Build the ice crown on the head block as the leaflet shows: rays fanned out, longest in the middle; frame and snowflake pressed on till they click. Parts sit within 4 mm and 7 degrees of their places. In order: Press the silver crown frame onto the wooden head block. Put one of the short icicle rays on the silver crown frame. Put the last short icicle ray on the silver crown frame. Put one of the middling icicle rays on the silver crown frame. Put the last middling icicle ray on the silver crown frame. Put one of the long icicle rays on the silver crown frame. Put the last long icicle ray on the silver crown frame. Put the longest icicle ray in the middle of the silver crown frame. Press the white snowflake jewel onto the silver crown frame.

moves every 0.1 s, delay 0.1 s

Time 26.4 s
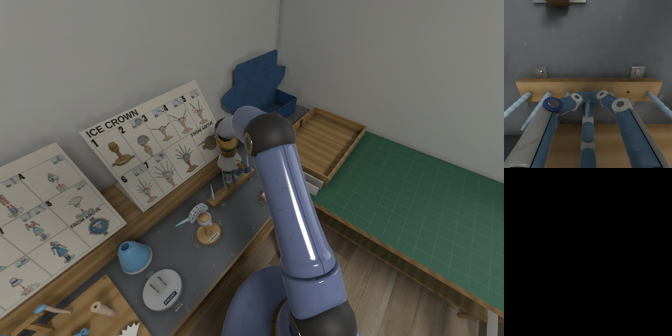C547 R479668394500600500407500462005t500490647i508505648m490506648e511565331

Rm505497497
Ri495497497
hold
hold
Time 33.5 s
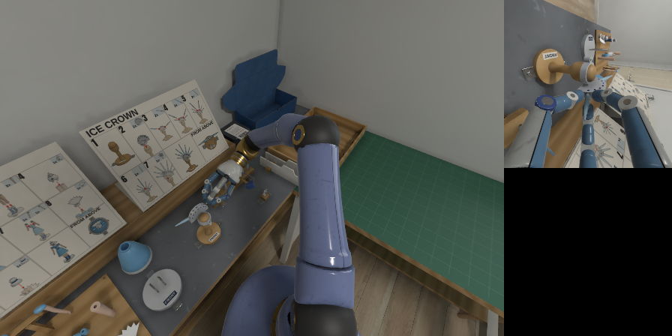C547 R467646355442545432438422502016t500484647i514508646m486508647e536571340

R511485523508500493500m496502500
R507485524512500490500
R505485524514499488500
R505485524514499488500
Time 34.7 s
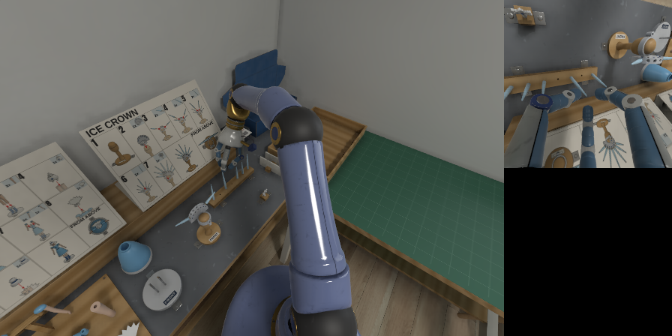C547 R477641387477593472411468468025t500480647i518510647m482510647e523562333

R511533522515499487500
R511534521514500488500
R510532518513500489500
R508528514511499491500
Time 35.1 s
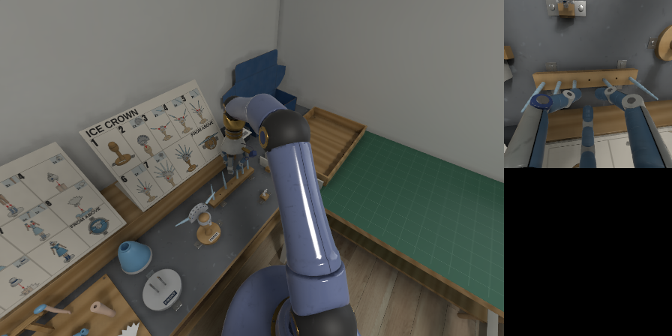C547 R482655397494599492408491463025t500480647i518510647m482510647e518564333

R505523508506499495500
R502518503502500498500
R500510500
hold
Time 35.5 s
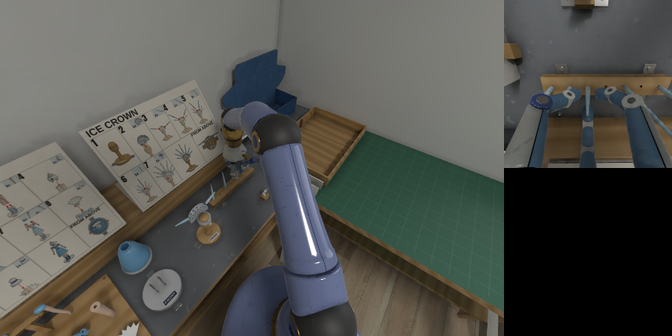C547 R484664401500600499408500462025t500480647i518510647m482510647e514567334

R500501499
hold
hold
R500500500
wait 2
R501505500t500505500i496498500m504498500
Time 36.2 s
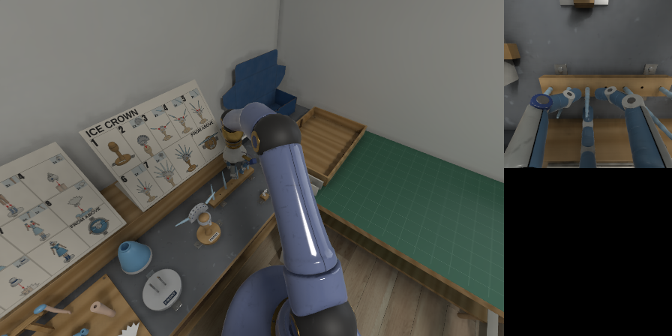C547 R484665401500600500408500462025t500480647i518510647m482510647e514567334

R501509501m505497500
R501506501t500505500i496498500m505497500
Rt500505500i495498500m505497500
Rt500505500i496498500m505497500
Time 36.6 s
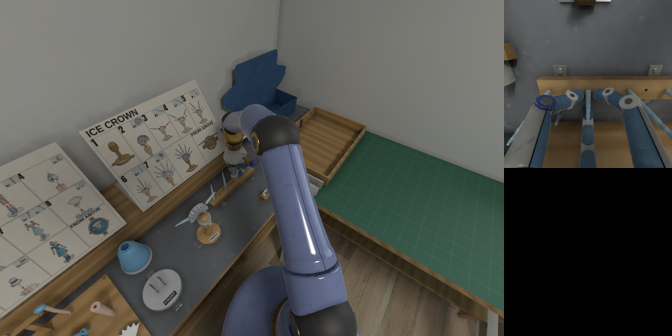C547 R484667401500600500408500462015t500485647i514508647m487508647e514568335

Rt500505500i495497500m505497500
Rt500505500i495497500m506497499
Rt500505500i495497500m506497499
Rt500502499i497498498m503498498
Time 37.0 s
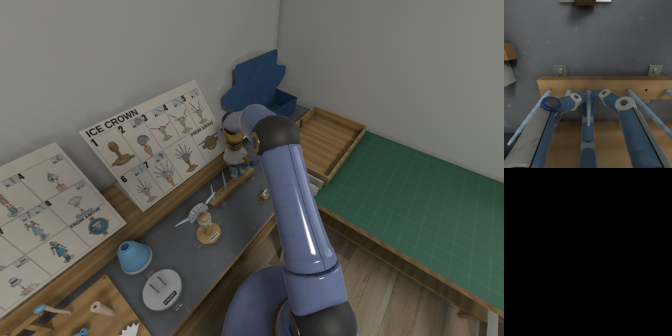C547 R484667401500600500408500462005t500490647i510506647m491505647e514568335

Rt500503497i495497496m505497496
hold
Rm505498497
Rt500503499
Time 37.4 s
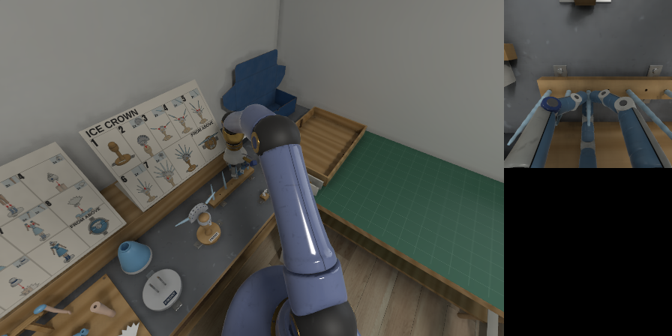C547 R484667401500600500408500462004t500490646i510506647m492504647e514568335

hold
R500498499
R500487499
R499475497501500499500
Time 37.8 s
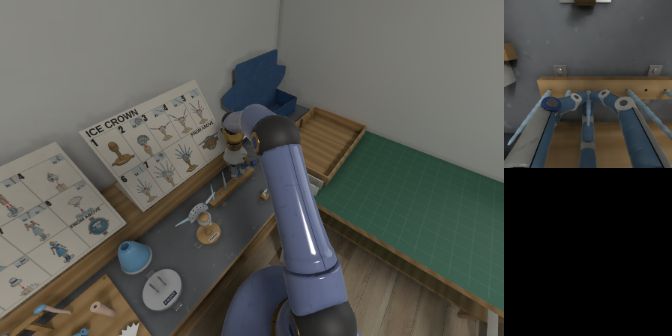C547 R484667401500600500408500462004t500490647i510506646m492504646e514568335

R496468485504498496500
R493465472507497493500
R491465464508496491500
R491467461509496490500
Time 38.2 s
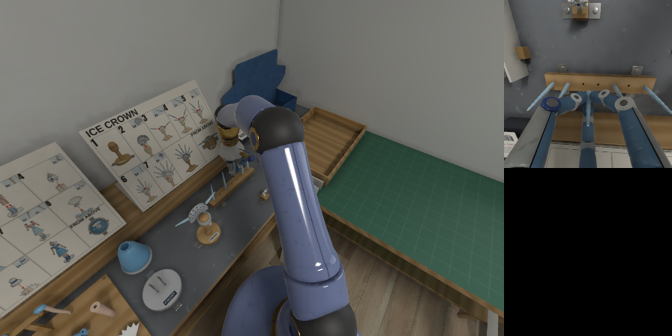C547 R483654394505600506409507460004t500490647i510506646m492504646e513557325

R490469461509496490500
R489469460509496490500i496497498m504498498
R486472459509496489500
R483476458509496489500
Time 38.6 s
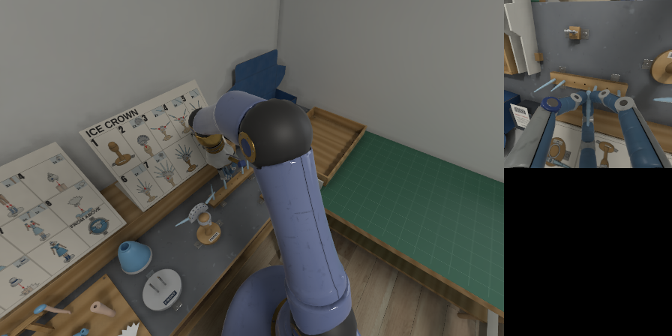C547 R478638375519595523414528457004t500490647i510506647m492504646e510541301

R479482458509496490500
R476487458509496490500
R472493459508496490500
R469498460508496491500
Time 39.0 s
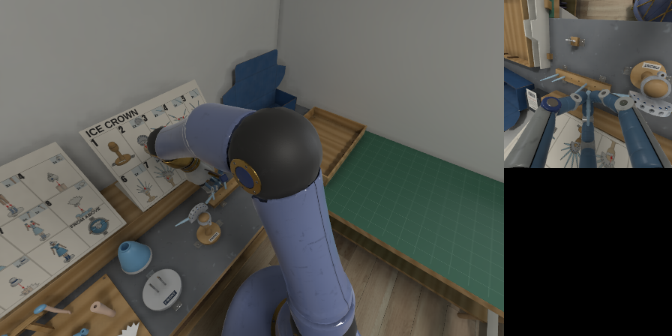C547 R469631357531587538423546457004t500490647i510506647m492504646e507538289

R467503461507497492500
R466506463507497492500
R466507464507497492500
R469507467506497493500e470513489
